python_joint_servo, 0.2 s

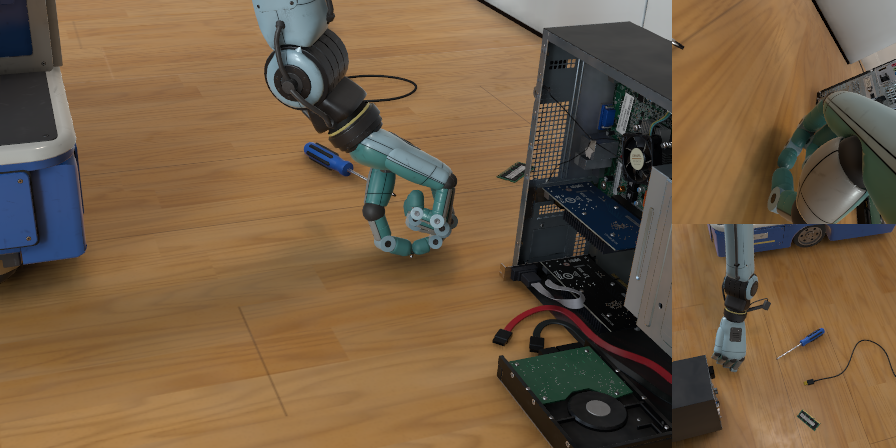R joints -82 90 47 28 34 -27 -43, 394 649 7, 33 -4 -94, 11 99 0, 0, tips 21 45 129, 23 63 130, 8 53 77, -12 50 69, -25 49 62. Camera 1283 236 573, -83 29 -47, 32 95 3
arm.servo_j([-1.438, 1.569, 0.814, 0.486, 0.585, -0.476, -0.756])
arm.gripper.move(0.000)
arm.move_thumb(0.021, 0.045, 0.129)
arm.move_index(0.023, 0.063, 0.130)
arm.move_middle(0.008, 0.053, 0.077)
arm.move_ring(-0.012, 0.050, 0.069)
arm.move_little(-0.025, 0.049, 0.062)

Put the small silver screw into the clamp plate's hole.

arm.servo_j([-1.515, 1.645, 0.693, 0.551, 0.848, -0.629, -1.041])
arm.move_thumb(0.022, 0.049, 0.126)
arm.move_index(0.023, 0.059, 0.128)
arm.move_middle(0.008, 0.053, 0.078)
arm.move_little(-0.025, 0.049, 0.063)
